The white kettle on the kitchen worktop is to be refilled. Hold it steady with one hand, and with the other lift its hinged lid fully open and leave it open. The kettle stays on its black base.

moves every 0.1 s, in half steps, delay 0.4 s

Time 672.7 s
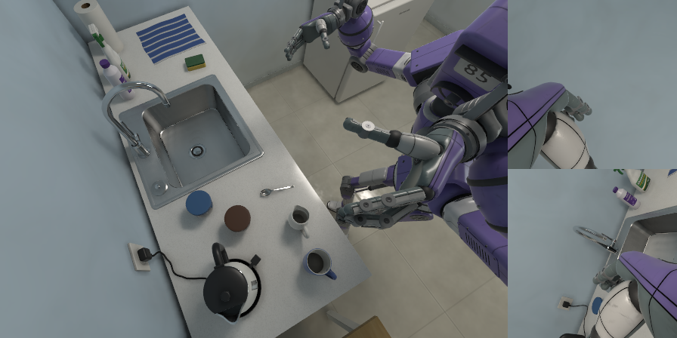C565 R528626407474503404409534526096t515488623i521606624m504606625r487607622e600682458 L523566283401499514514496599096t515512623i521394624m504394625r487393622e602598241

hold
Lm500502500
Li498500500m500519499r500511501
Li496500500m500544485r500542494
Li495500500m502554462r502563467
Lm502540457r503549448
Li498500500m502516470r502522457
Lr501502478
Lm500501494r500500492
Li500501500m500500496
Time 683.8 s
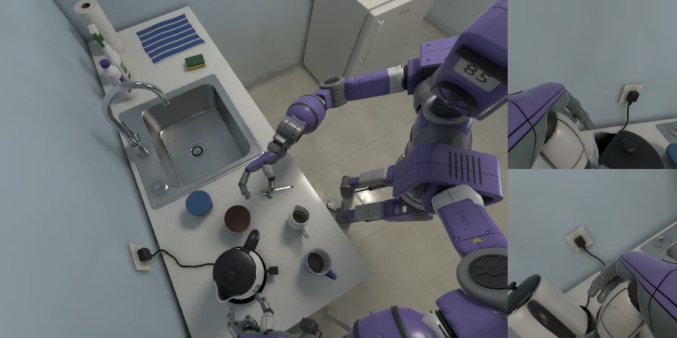C565 R490677307503545411400506500052t515513624i521580625m504580625r488581622e561676408 L482657236472571564591499541034t515487624i515420625m506456574r490460566e581596246

R499510485e497482481 L498506510502508500500
R501500496
R500500500 L500500500
hold
hold
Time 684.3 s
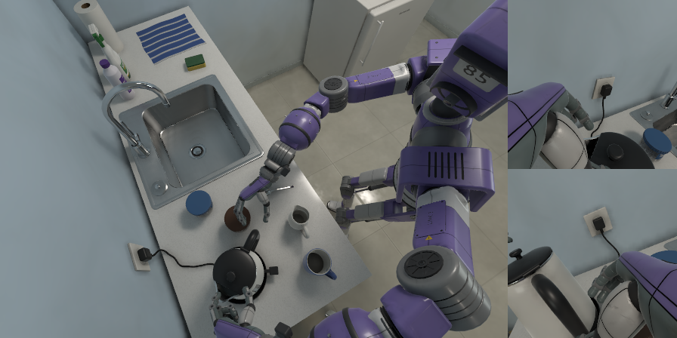C565 R487687292509557418401500489052t515513624i521580625m504580625r488581622e555661393 L475660241488571569598500517034t515487624i515420625m506456574r490460566e565606249

R501514480t500506500i500496500m500496500r500495500 L496516516t500495500i500504500
R503528462t500511500i500490500m500490500r500490500 L494534533i500505500
R504532458t500513500i500488500m500488500r500488500 L493538535t500495500i500505500
R502526466t500511500i500488500m500488500r500488500 L495532530t500496500i500505500
R502518474t500510500i500490500m500490500r500489500 L496522524t500496500i500505500
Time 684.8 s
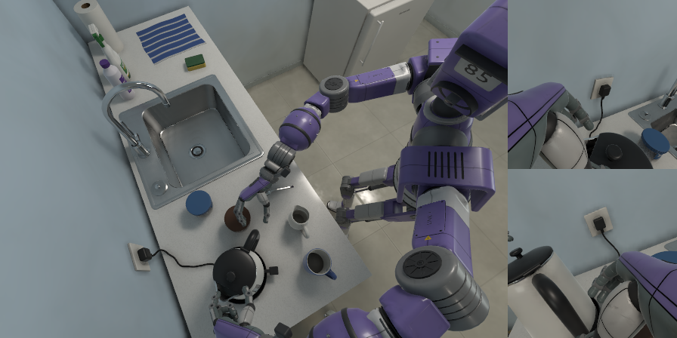C565 R487687291508557418401500490052t515513624i521580625m504580625r488581622e555660392 L475660242488571570598500517034t515487624i515420625m506456574r490460566e564606248

R503514480t501509498i500494499m500497500r500494500 L498516518500502500500t500496500i500505500
Rt503524491i499486495m500494497r500495500 L498510508t500496500i500505500
R499504496500502500500t505538481i499479491m500489495 Lt499496500i500505500
Rt505538480i499478490m501487494 Lt498496500i500505500
Rt504535483i499479491m501487495r501493497 Lt497495500i500505500
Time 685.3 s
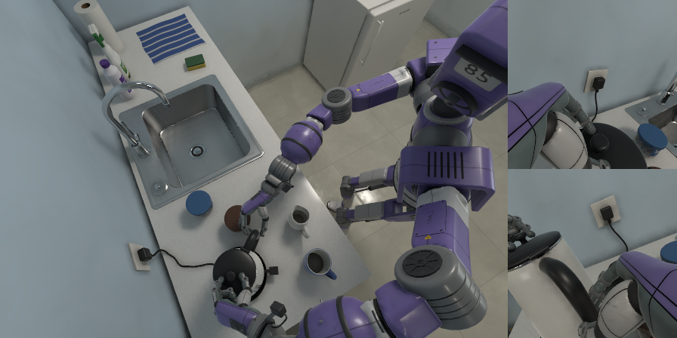C565 R488693283509557418401500489021t515528625i521565626m504564625r488565622e557663382 L473667249488570570598500517024t516480624i515427625m506456574r490460566e564606249

Rt505537481i499477490m501485494r501492497 Lt497494500i500506500
Rt504535482i500478491m500486495r501494498 Lt497494500i500506500
Rt504532484i501480492m500488495r500495498 Lt497493499i500507499
Rt503530487i501482494m501489496 Lt497492499i500507499
Rt502527488i499484494m501490496r500496499 Li500507500
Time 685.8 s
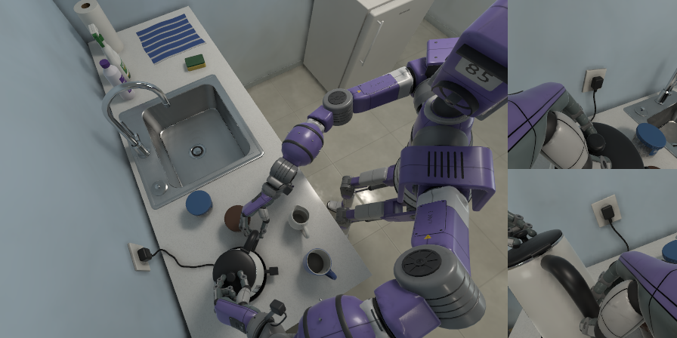C565 R489694281508557418400500490015t515533623i520562624m504564625r488560621e557663380 L473667250488570570599500516017t518477625i516434626m506456574r490460566e563607249

Rt502525490i499485495r501497499 Lt496494499
Rt501523491i499487495m500491497 Lt497492497i501508497
Rt501522492 Lt500474491i505524489m500500497r500500498
Rt501520493i499488496m500492497r500498499 L501510502498500500500t502460481i508537477r500500497
L501504502491500502500t503456477i509539474m500500497r500500497
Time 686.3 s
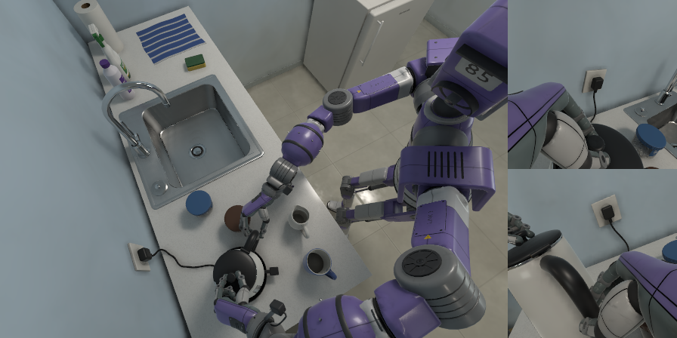C565 R489694281508557418400500490015t515532623i521562625m504564625r487559621e557663380 L473667250488570570599500517009t518472625i516440626m506456574r490460566e563606249

L502496507484500506500m500500497r500500497
Rt501521492 L503486511474500512500m500500497r500500497
Rt501523491i499487495m501491496 L503476513467500517500m500500497r500500497
Rt502524491 L505468514464500520500
Rt503525490i500486495m501490496 L504462516462500521500t500460479m500500497r500499497
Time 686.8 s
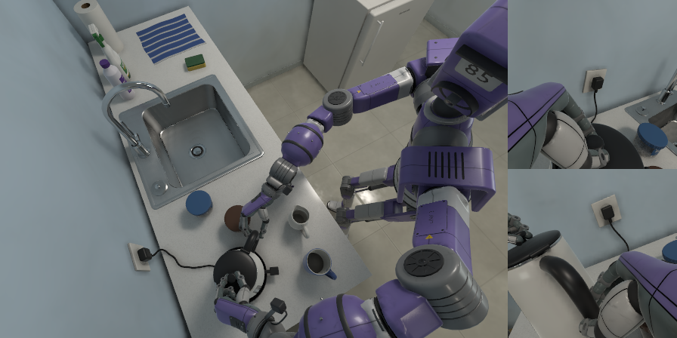C565 R488694281508557418400500490016t515532624i521562625m504564625r488559621e557663380 L473667250487572568599502516004t519469624i516444625m506456571r490460563e564606249

Rt502526489i500485494 L512476519463500518500t501463481i509538477m500500497
Rt502527489 L509478521465500518500t501462480i508539476m500500497r500499498
Rm500489496 L509482521467500517500t502460479i509540474m500500497r500499498
Rt501524491i499486495m500490496 L511482523465500518500
Rt501526489i499485494 L511484523465500518500m500499498r500499499
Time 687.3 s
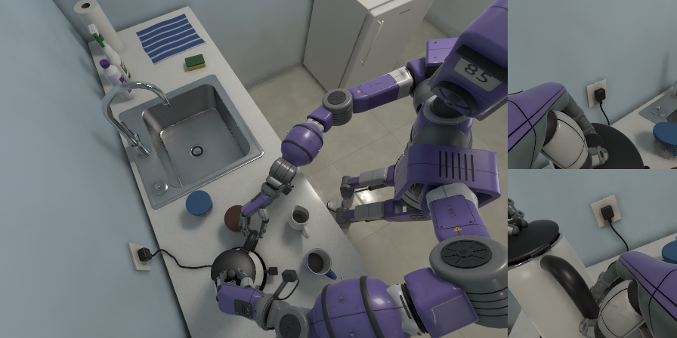C565 R488694281508557418400500490016t515532623i521562625m505564625r488559621e557663380 L474662253475586544597521513004t519468623i516442625m506456567r490459558e572596251

Rt501523491i499487495 L510488525465500518500
Rt500517495i499490497m500492498r500499500 L510490525465500516500e535528466
L512492526465500516500e531542460
Rt500518494m500492497 L512494526465500516500e523550458
Rt500520493i499488496 L512496528465502518500e514556458
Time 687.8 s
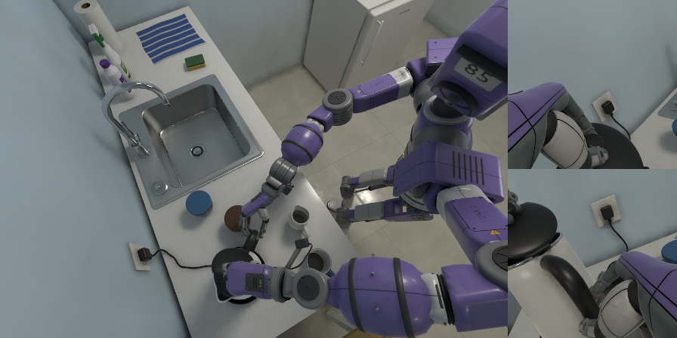C565 R488694281508557418400500490015t515532623i522562625m504564625r488559621e557663380 L476657257461591515592539504004t519468623i516442625m506455563r490458556e584592249

Rt501524491i499486495m500489496r500498500 L512498528465502518500e506562460
Rt500517495i499489497m500491497r500499500 L512500528465500516500e498554468
Rt500518494 L512502528465500516500e490540481
Rt500521493i499488496m501490497r501498499 L512504526467500517500
Rt500522492i499487495m501490496 L511504521472500514500t502464482i508537478r500499500e487542484
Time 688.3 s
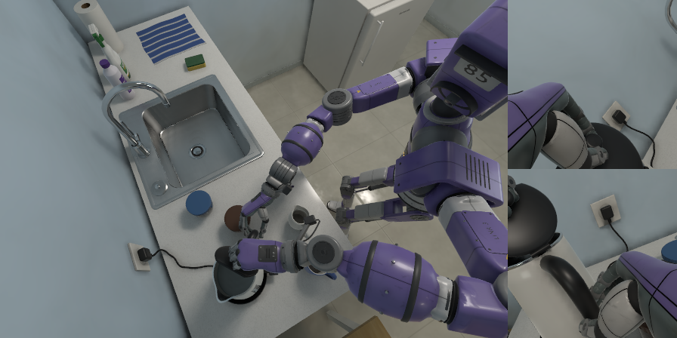C565 R488694282508557418400500490016t515532624i521562625m504564625r487559621e557663381 L479654263447584487585552489004t519467623i516442625m506455563r490457556e591603239

L507506514481500510500t503460479i509540475e487570476
Rt500520493i499488496r500499500 L502504507490500506500t501466484i507535480r500499499e490560483
Lt500473489i505529486m500500499
Ri500489496 Lt500477491i505526488
Rm500491497 Lt500475491
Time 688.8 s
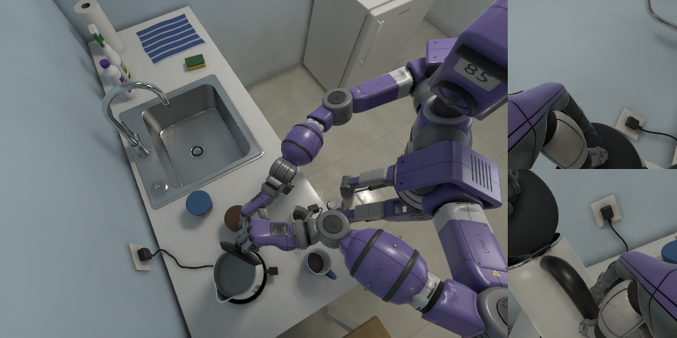C565 R488694282508557418400500490016t515531624i521561625m504563625r488559621e557663380 L482653269437570466577558474004t518468623i516442625m506455562r490457556e589614233

Rt500515495i500491497m500493497 L498502500t500479493i504522491
Rt500505499i499497499m500498499 Lt500493498i501508498
R500500502t500499500i499501500m500501500r500501500 L500500500t501500500i501500500
Rt500499500i499501500m500501500r500502500 Lt500501500i500499500
R500500502t500498500i500502500m500502500r500503500 Lt500501500i500498500
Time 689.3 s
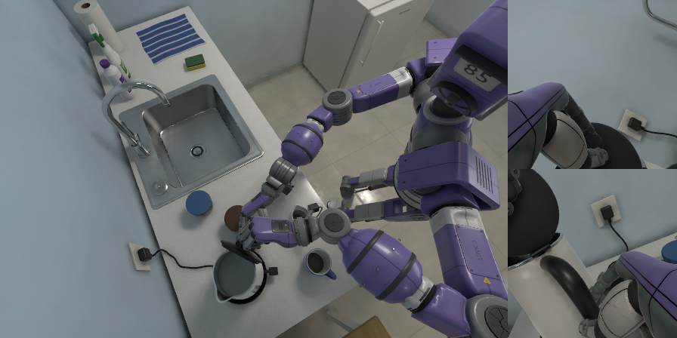C565 R488694281508557418400500490016t515531624i521561625m504563625r488558621e557663380 L482653270435567463576558472005t518468624i516442625m506455562r490456555e588622231

Rt500498500i500502500m500502500r500503500 Lt500502499i500498499
R499498504t500495500i500506500m500505500r500507500 L502498500t500505500i500494500m500500502r500501502
R502488517t500490500i500511500m500510500r500511500 L515486508502498499500t498510500i499487500m500501504r500502506
R506476534t500485500i500515500m500514500r500517500 L527474515505494497500t498513500i500482500m500502509r500503507
R518462560t500483500i500517500m500517500r500514501 L536470521514486495500t498510500i500487500m500501508r500502507
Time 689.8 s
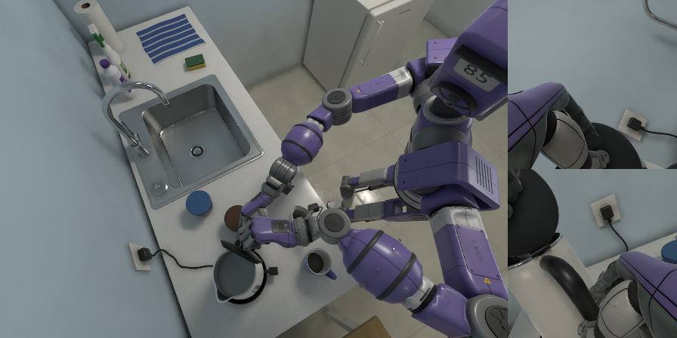C565 R488694282508557418400500490021t515529624i521564626m504566625r488561621e557663381 L482653270435567463576558472009t518471624i516440625m506455562r490456555e588621231

R530452578t500483500i500516500m500517500r500520500 L536474521524480496500i500494500m500500507r500501505
R538448586m500510500r500514500e496468614 L531482518528476495500
R547450584e503464612 L526490513528476497500t499501500m500500502r500500502
R553452585 L520500509528474497500m500500501
R554456581i500501500 L518506509527476499500
